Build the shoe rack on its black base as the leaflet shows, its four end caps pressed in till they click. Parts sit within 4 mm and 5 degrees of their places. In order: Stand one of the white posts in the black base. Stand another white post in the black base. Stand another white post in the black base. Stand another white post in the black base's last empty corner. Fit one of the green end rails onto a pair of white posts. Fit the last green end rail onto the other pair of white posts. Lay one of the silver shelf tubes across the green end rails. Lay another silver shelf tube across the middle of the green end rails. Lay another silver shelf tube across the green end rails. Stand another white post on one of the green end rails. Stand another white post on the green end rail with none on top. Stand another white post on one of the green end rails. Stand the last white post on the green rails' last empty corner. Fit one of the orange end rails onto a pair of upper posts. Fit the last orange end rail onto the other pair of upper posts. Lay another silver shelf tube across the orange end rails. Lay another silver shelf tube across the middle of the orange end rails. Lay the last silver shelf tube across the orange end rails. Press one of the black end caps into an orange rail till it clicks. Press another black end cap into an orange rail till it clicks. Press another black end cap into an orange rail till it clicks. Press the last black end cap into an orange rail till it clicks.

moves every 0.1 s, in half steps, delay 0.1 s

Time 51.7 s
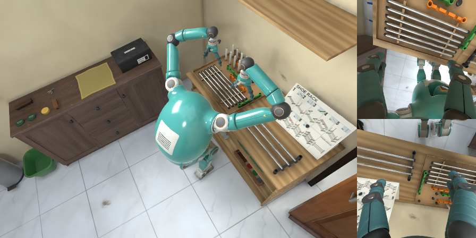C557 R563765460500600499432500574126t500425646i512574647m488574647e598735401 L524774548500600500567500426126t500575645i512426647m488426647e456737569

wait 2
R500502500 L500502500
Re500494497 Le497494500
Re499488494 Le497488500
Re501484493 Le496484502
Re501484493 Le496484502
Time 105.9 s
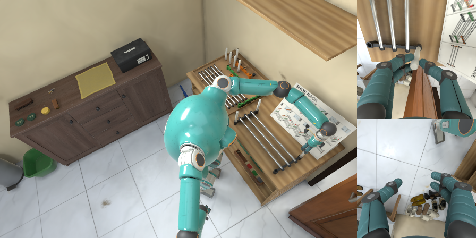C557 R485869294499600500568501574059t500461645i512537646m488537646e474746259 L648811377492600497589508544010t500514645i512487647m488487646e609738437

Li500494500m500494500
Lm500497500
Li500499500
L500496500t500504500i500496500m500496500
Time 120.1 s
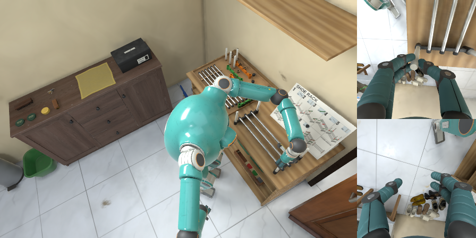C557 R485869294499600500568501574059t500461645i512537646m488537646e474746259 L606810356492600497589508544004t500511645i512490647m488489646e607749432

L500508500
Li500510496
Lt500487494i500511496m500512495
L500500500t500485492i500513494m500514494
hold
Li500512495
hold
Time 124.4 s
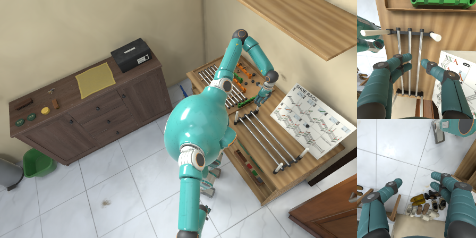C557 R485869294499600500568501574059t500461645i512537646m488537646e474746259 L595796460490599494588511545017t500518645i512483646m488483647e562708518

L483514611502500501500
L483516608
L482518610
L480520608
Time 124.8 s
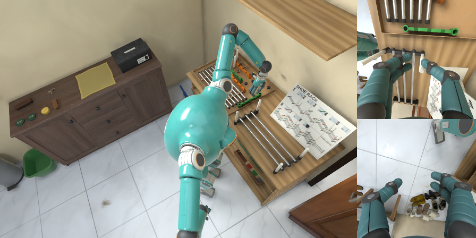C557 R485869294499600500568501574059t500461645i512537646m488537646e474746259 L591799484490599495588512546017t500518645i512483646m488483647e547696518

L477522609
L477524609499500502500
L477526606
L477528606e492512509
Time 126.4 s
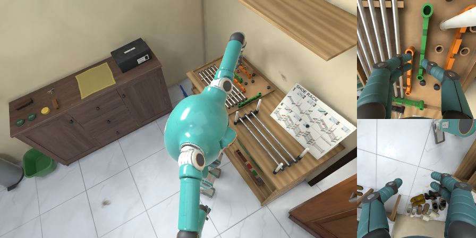C557 R485869294499600500568501574059t500461645i512537646m488537646e474746259 L571824573487599494588515546017t500518645i512483646m488483647e559716522

L495512535
hold
hold
hold
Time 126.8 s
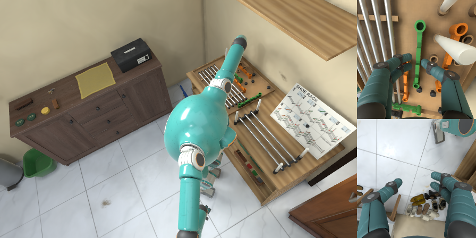C557 R485869294499600500568501574059t500461645i512537646m488537646e474746259 L570826579487599494588514546017t500518645i512483646m488483647e563726522

hold
hold
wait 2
L499520502
L497538500500502500500
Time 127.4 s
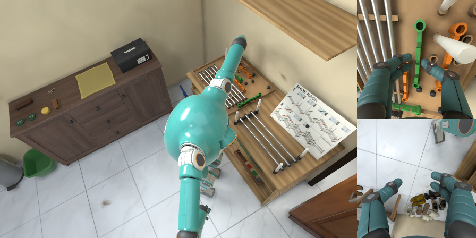C557 R485869294499600500568501574059t500461645i512537646m488537646e474746259 L570826579487599494588514546017t500518645i512483646m488483647e563726522

Re500500500 L497546500e502538504
L499540502e498532506
L499534502
L501530498
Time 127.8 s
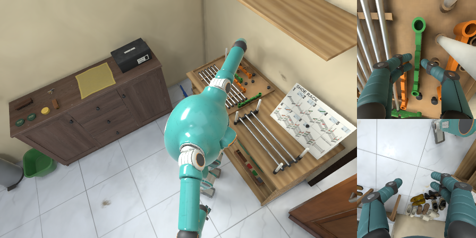C557 R485869294499600500568501574059t500461645i512537646m488537646e474746259 L570834579487599494588514545017t500518645i512483646m488483647e564733523

L500518500
hold
hold
Lt500496500i500503500m500504500
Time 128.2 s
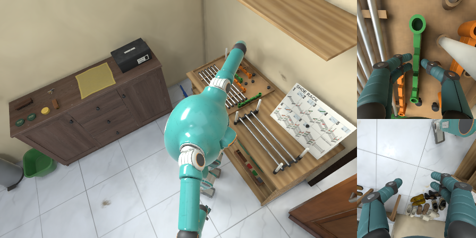C557 R485869294499600500568501574059t500461645i512537646m488537646e474746259 L570839579487599494588514545017t500518645i512483646m488483647e564737523

Lt500495500i500504500m500505500
Lt500495500m500505500
Lt500495500i500504500m500505500
Lt500499500i500504501m500501500
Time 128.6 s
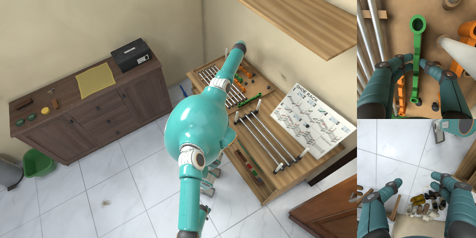C557 R485869294499600500568501574059t500461645i512537646m488537646e474746259 L569839579487599494588514545010t500514646i512486646m488487647e564737523

Lt500499499i500500501m500502499
Lt500489495i500507497m500509496
Lt500479490i500514493m500516493
Lt500473485i500519490m500521490
Lt500475486
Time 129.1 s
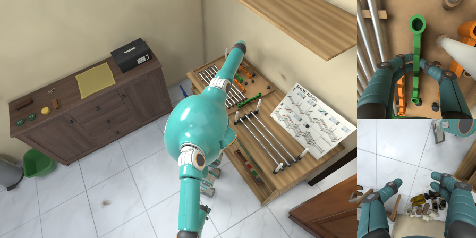C557 R485869294499600500568501574059t500461645i512537646m488537646e474746259 L570839579487599494588514545007t500512645i512488646m488488646e564737523

Li500519491m500521490
hold
hold
L501478498
L502454494
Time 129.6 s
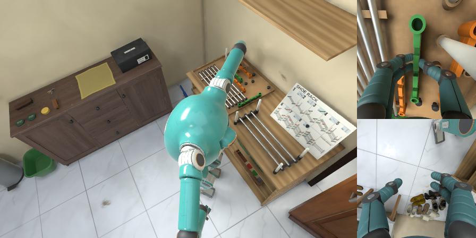C557 R485869294499600500568501574059t500461645i512537646m488537646e474746259 L569838579487599494588514545006t500511645i512488646m488488646e564737523

L508438475500502500500
L512434451500504500500
L519436427500508500500
L524440411500514500500
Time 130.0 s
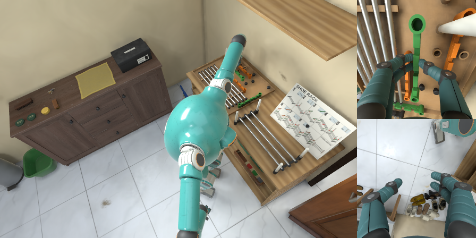C557 R485869294499600500568501574059t500461645i512537646m488537646e474746259 L572825572487599495589514544006t500511645i512488646m488488646e561721522

L528446404500520500500e454412483
L528450401500524500500
L526456397500526500500
L527460395500528500500
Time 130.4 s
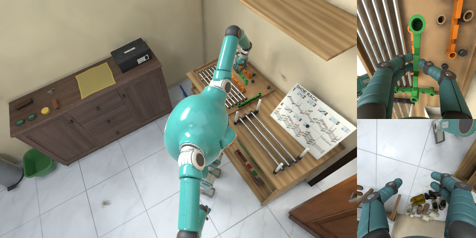C557 R485869294499600500568501574059t500461645i512537646m488537646e474746259 L578814551487599498595513530006t500511645i512488646m488488646e551701519

L527462395500526500500
L529464396500526500500
L530468395500526500500e490472481
L528470394500526500500e490480487
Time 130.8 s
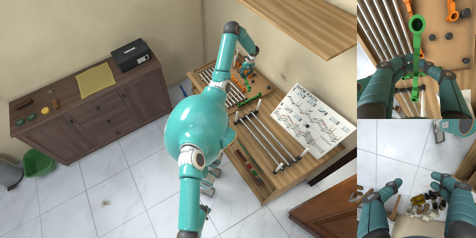C557 R485869294499600500568501574059t500461645i512537646m488537646e474746259 L584806529488599501599512511006t500511645i512488646m488488646e548690513

L528470394500526500500
L528472394500526500500
L530476392500526500500
L530478392500526500500
